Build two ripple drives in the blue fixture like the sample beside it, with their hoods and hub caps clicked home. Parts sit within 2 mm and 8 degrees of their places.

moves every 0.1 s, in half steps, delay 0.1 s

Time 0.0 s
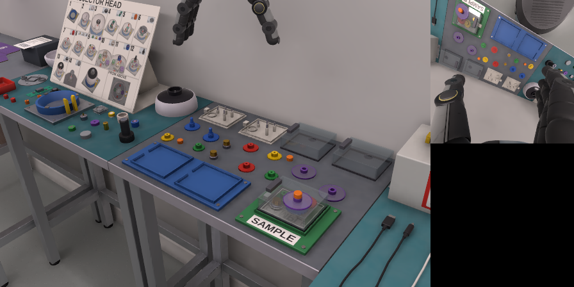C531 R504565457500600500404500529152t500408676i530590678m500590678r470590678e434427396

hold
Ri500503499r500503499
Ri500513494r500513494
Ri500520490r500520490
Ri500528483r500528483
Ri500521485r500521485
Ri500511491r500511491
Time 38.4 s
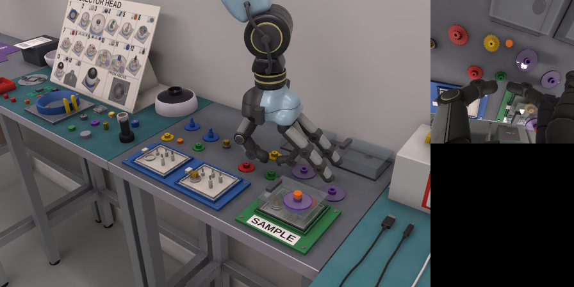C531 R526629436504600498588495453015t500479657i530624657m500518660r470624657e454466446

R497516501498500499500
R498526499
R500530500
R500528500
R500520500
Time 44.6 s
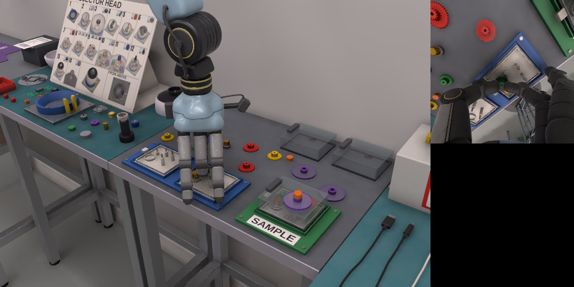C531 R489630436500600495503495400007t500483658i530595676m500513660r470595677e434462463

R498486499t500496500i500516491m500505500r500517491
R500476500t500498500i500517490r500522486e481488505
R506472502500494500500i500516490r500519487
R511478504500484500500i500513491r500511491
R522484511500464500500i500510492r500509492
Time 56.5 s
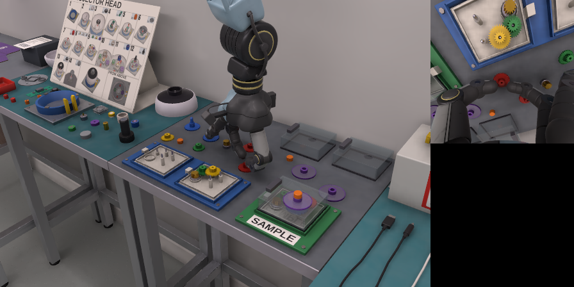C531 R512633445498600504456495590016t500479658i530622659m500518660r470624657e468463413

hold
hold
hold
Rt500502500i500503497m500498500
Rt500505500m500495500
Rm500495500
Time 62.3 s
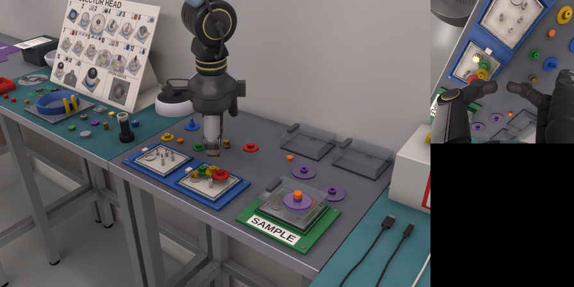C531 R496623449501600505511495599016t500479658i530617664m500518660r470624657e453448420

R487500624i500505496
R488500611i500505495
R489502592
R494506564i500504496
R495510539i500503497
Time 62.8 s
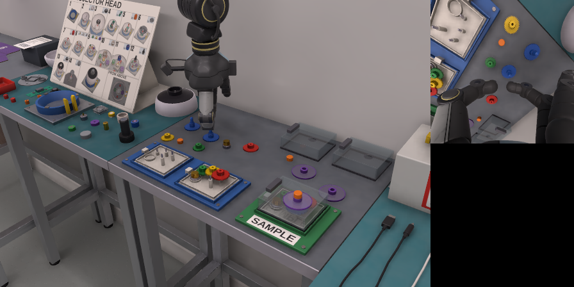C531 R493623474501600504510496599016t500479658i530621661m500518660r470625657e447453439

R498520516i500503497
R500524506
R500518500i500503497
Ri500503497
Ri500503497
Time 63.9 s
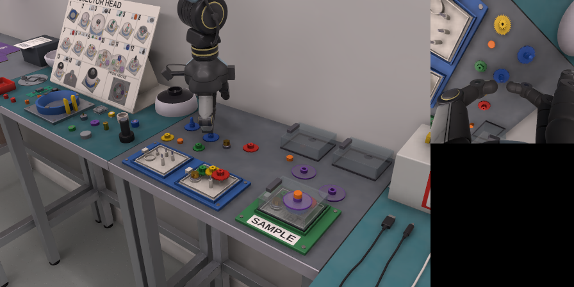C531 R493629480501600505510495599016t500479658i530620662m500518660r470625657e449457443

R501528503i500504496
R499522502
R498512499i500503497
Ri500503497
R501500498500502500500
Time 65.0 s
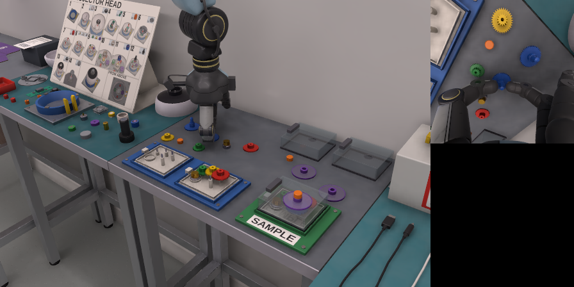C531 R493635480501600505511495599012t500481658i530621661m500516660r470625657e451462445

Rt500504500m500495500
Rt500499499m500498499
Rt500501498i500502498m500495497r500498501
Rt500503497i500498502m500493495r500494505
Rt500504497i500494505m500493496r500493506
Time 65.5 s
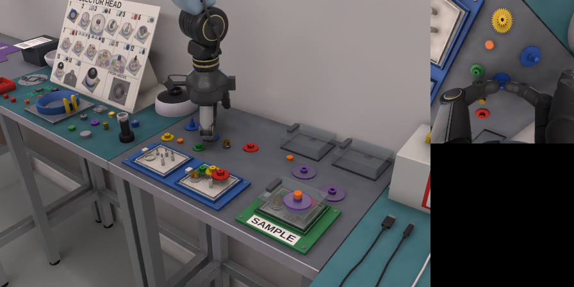C531 R493635480501600505511495599007t500483658i530620661m500513660r470623659e451462445

Rt500505497i500493506m500492496r500492506
Ri500492506r500492506
Ri500494504r500492506
Ri500495503r500492505
Ri500496503r500492505
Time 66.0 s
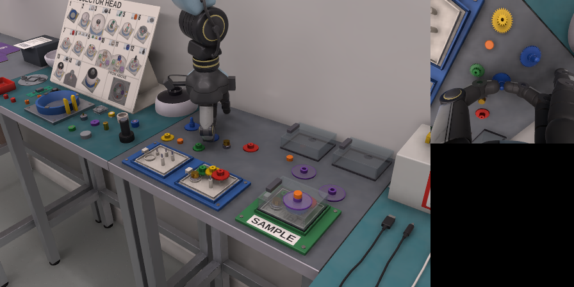C531 R493635480501600505511495599006t500483658i530610669m500513660r470611668e451462445

R500494500i500495503r500492505e491494505
R500482500r500492504
R499464493i500499501
R498446482i500498501r500496502
R501440460i500498501r500495502
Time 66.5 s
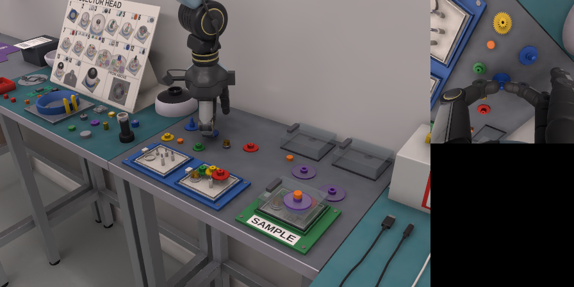C531 R493630479501600505511495599006t500483658i530605672m500513660r470599674e449459445

R501446434i500499500
R501462406i500499500
R501480389i500498501
R500494382i500496502
R501500380
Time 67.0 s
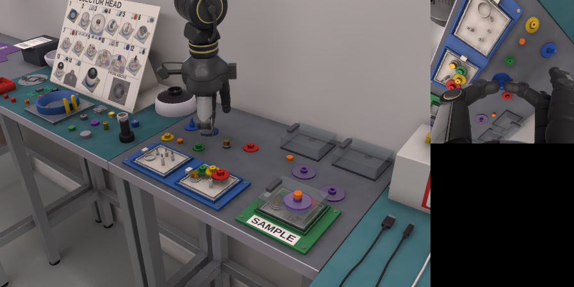C531 R493620458501600505511495599006t500483658i530602673m500513660r470595676e448448430

R500500382
R500500386i500497501
R499502400
R501502421
R499506448i500497501
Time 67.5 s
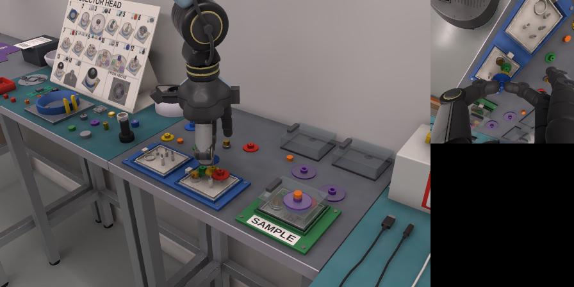C531 R493620431501600505511495599006t500483658i530597675m500513660r470595676e452444411

R500510472
R500510489
R501506498
hold
hold
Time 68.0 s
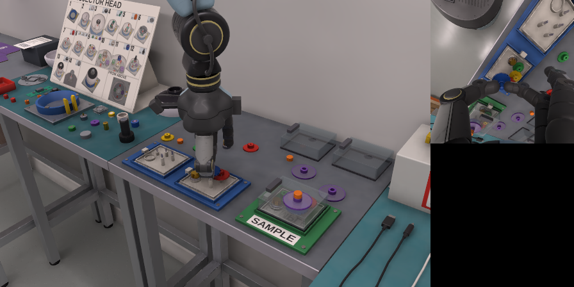C531 R493622425501600505511495599006t500483658i530594676m500513660r470595676e454445406

hold
R498508499500498500500
R498514499
R498516499
R500512500
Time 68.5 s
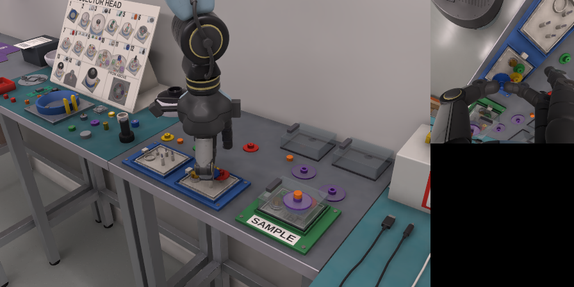C531 R493624425500600505510495599006t500483658i530594676m500513660r470595676e455446406

R500510500
R500510500
hold
R500502500
R500500500
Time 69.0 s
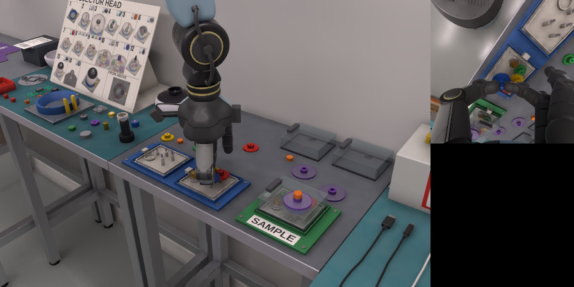C531 R493626425501600505510495599006t500483658i530594676m500513660r470595676e457448407

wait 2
Rt500502499m500496498
R500502500t500499500m500499500
Rm500501500
Rt500499500
Rt500499500m500502500
R500496500t500498500m500502500
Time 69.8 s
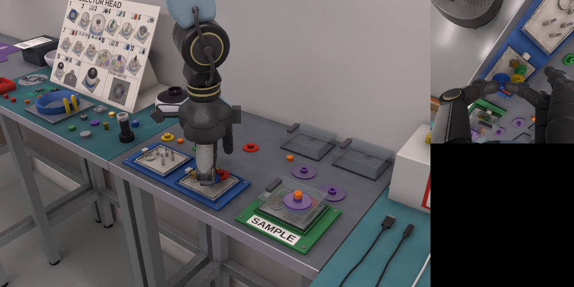C531 R493627425501600505510495599008t500482658i530594676m500513660r470595676e458448407

R500484500t500497500i500514493m500505500r500514493
R498470499t500498500i500520489r500520489
R498460499i500522486r500520488
R500462500i500516489r500515489
R500476500i500511491r500511491
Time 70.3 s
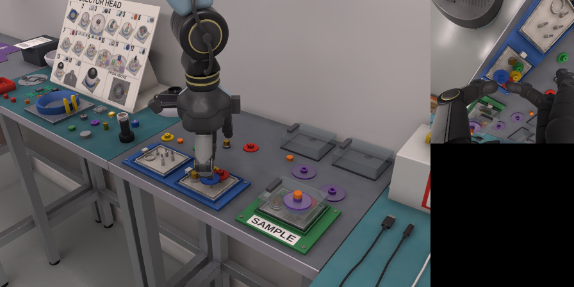C531 R493620425501600505510495599015t500480658i530615665m500518660r470615665e454444406

Ri500506495
Ri500502498
Rr500502498
Ri500505496
R501500507
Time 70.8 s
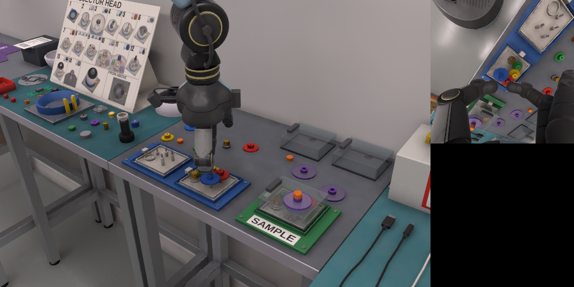C531 R493618425501600505510495599016t500480658i530621660m500518660r470624657e452442405

R503500519i500503497
R508500540
R513500563500498500500
R518500589500496500500
R523500608500494500500
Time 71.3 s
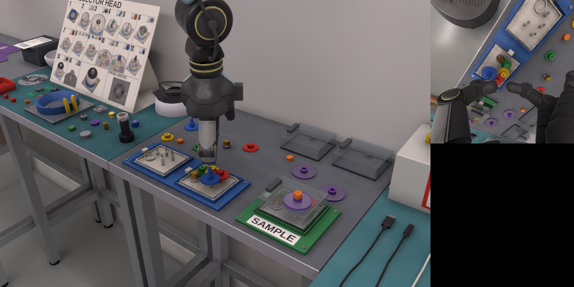C531 R495619435500600505510495599016t500480658i530625657m500518660r470624657e452443410

R524502617500494500500e494524579
R526506618501494498500e494528579
R523514608501494498500e500534569
R518528585
R512536556
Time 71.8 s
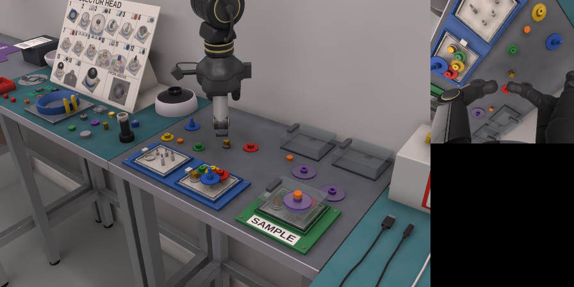C531 R501620463500600504504496600016t500480658i530625657m500518660r470624657e451450428

R507538526
R503526510501498498500
R500512500
hold
R499500497
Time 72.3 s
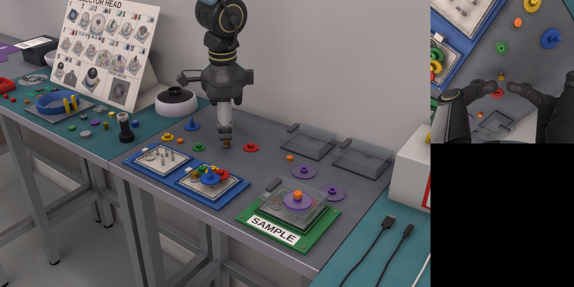C531 R502627468501600504503496600016t500480658i530625657m500518660r470624657e454457435

hold
hold
hold
R500508500
R500516500
R500528500
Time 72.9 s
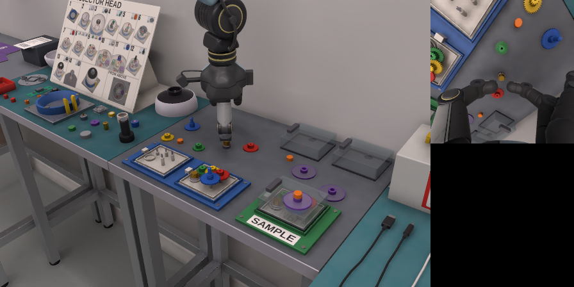C531 R502627468501600505503495600016t500480658i530625657m500518660r470624657e454457435

R500530500
R500526500
R500516500
R500508500
hold
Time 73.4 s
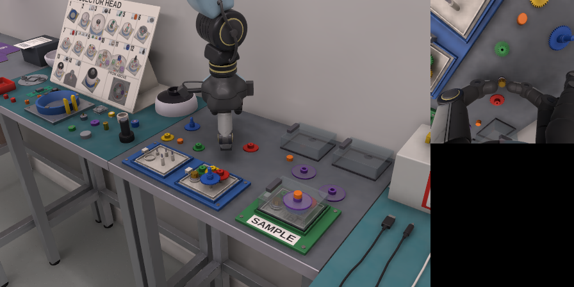C531 R502634468501600504503496600016t500480658i530625657m500518660r470624657e457462436

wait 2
Rt500503500m500496500
Rt500505500m500495500
Rm500495500
Rt500504500m500495500
Rt500504500m500495500
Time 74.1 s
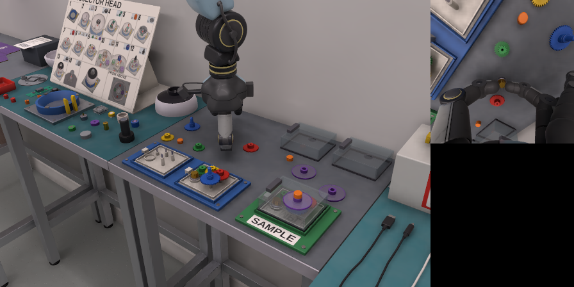C531 R502634468501600505503495600008t500483658i530625657m500514660r470624657e457462436

Rt500500499i500499501m500498498
Rt500501498i500496504m500495496r500497503
Ri500493506r500495505
Rt500504498i500493506m500494497r500493506
Ri500493506r500492506
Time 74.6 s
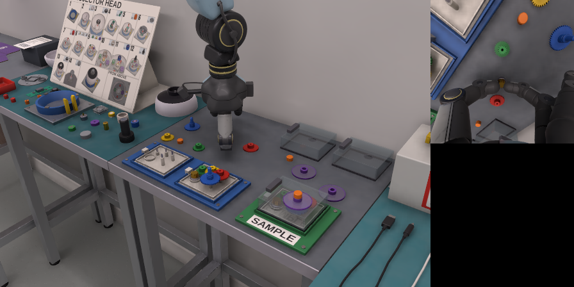C531 R502634468501600504503495600006t500483658i530622660m500513660r470622659e457462436

Rt500505498i500492506m500493497r500492506
Ri500492506m500492497r500492506
Ri500494504r500492505
R500498500t500505497i500494504r500492505
R500488500i500495503r500492505
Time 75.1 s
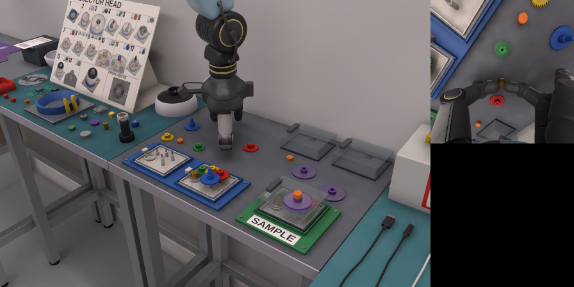C531 R502634468501600505503495600006t500483658i530610668m500513660r470610668e457462436

R496476499i500495503r500492505
R484458496500498500500
R465450490500496500500i500496502
R436452483500494500500
R409466474499492502500i500497502
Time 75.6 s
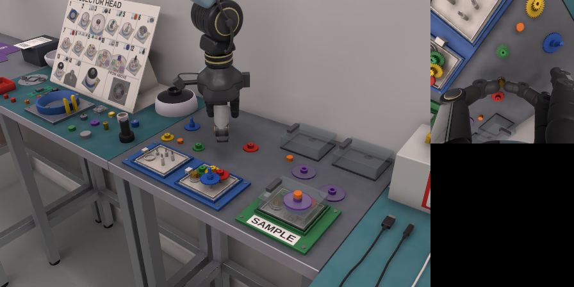C531 R499627467501600505502495600006t500483658i530604672m500512660r470600675e453455434

R392482468499490502500i500496502
R387494466499490502500
R386502467500490500500i500499500r500499500
R392504470500490500500i500499500
R407510474499492502500
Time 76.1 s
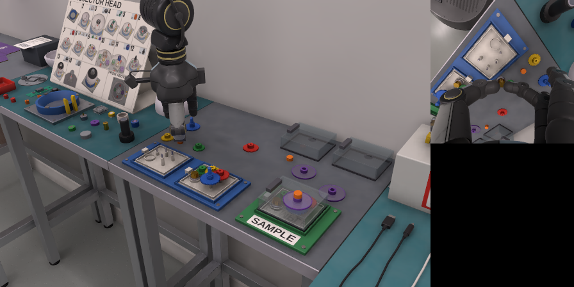C531 R476622460501600505495495600006t500483658i530598675m500512660r470600675e443444432

R431514479i500497501r500497501
R460520488499498502500
R481520494i500497501r500497501
R494514498
hold
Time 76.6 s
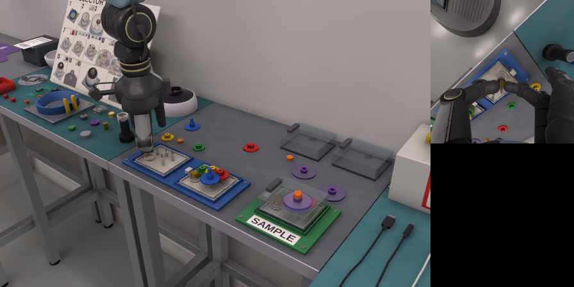C531 R458626456500600505490495599006t500483658i530596676m500512660r470596676e441444434

hold
hold
R500510500
R500522500498500499500
R500524500
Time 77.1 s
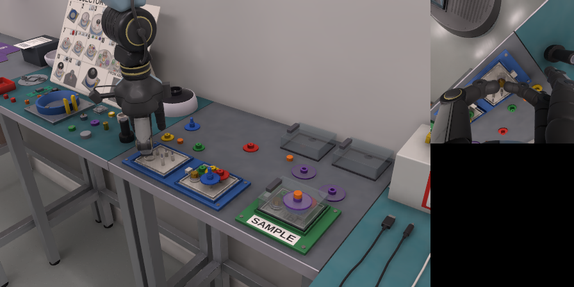C531 R458627455500600505490495599006t500483658i530594676m500512660r470595676e442445435

R501516503
R500510500
R500512500
hold
hold
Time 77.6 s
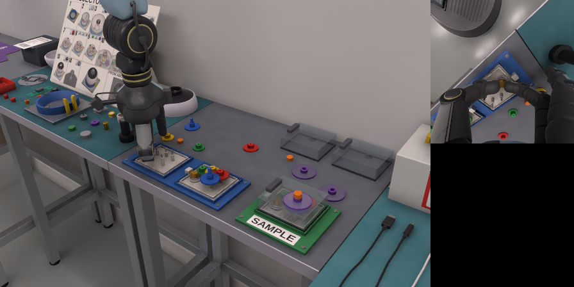C531 R458632455500600504490496599006t500484657i530594676m500513660r470595676e443448438

hold
R500502500t500502499m500496498
R500500500t500500499m500499500
Rt500499500m500501500
hold
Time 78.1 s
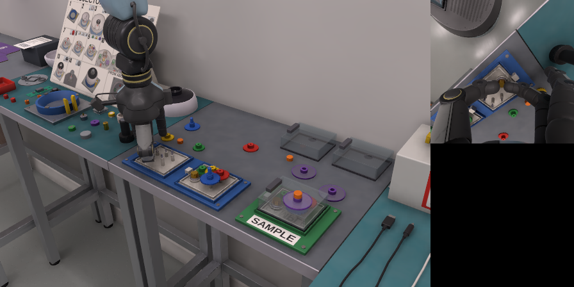C531 R458632455500600504490496599006t500483657i530594676m500513660r470595676e444448438

Rt500498500m500502500
R499498502t500498500m500502500
R499490502t500496500m500504500
R500480500t500498500i500513494m500504500r500512494
R506476502i500520489r500520489
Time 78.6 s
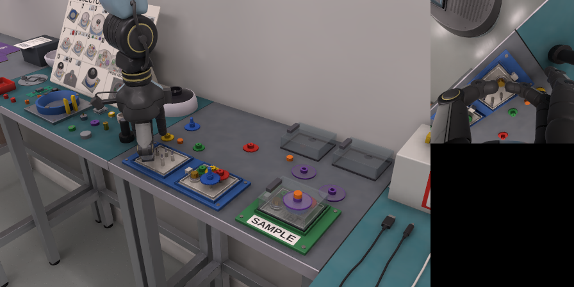C531 R458630456500600504490496599013t500480657i530595676m500516660r470595676e443448438

R515478506501498498500i500523486r500520488
R533486515500496494500r500516489
R549492524502494490500t500500501i500510491r500511491
R568498534502490484500i500506495r500508494
R580500536504488480500i500505496
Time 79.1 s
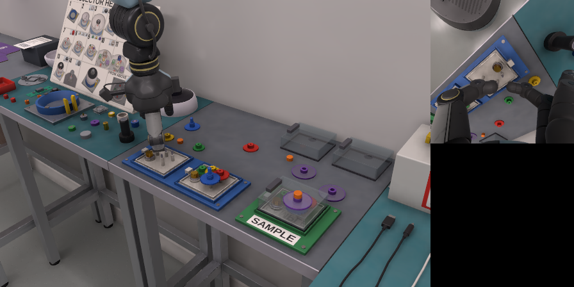C531 R464626458504600505488496599015t500480657i530620661m500518660r470620661e440445437

R581500539504488478500r500503498
R575500534504490478500
R560500528504492484500
R542502519502494490500
R524506510
